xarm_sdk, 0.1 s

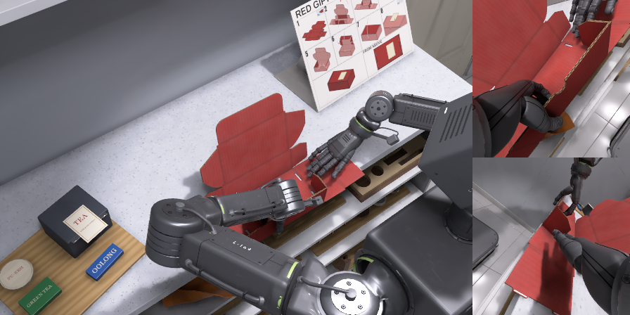R 450 -198 858, 0 2 -100, 11 99 2, 24, tips 46 88 63, 22 120 81, 4 129 86, -15 120 85, -33 103 71. L 404 52 872, -24 6 -97, -94 23 24, 38, tips 14 -24 105, 17 -76 103, 3 -74 104, -10 -74 103, -23 -75 91. Base. Camera -92 536 2021, 49 -36 -79, -59 -81 1
right.set_servo_cartesian([449.5, -198.1, 858.2, 178.8, -0.2, 173.6])
right.set_gripper_position(258)
right.move_thumb(45.9, 87.5, 62.6)
right.move_index(22.1, 120.4, 81.3)
right.move_middle(3.6, 128.7, 85.5)
right.move_ring(-15.0, 119.5, 84.8)
right.move_little(-33.2, 103.0, 71.2)
left.set_servo_cartesian([404.3, 52.2, 872.0, 165.9, -0.2, -103.9])
left.set_gripper_position(406)
left.move_thumb(14.1, -24.0, 104.8)
left.move_index(17.0, -76.2, 103.5)
left.move_middle(2.9, -73.9, 104.2)
left.move_ring(-10.1, -73.8, 102.5)
left.move_little(-23.0, -74.8, 91.4)
base.move(0.0, 0.0, 0.0)

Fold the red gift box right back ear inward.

right.set_servo_cartesian([470.5, -255.8, 866.4, 181.3, -0.3, 166.6])
right.set_gripper_position(260)
right.move_thumb(46.3, 87.6, 62.6)
right.move_index(22.6, 119.9, 81.6)
right.move_middle(3.5, 128.6, 85.6)
right.move_ring(-15.9, 121.7, 81.7)
right.move_little(-33.0, 103.2, 71.4)
left.set_servo_cartesian([401.5, 52.9, 864.0, 164.2, 0.0, -104.1])
left.set_gripper_position(418)
left.move_thumb(14.4, -24.3, 104.7)
left.move_index(17.6, -77.2, 104.1)
left.move_middle(3.0, -75.7, 104.9)
left.move_ring(-10.1, -73.6, 102.5)
left.move_little(-23.1, -74.9, 91.4)
base.move(0.0, -0.1, 0.0)
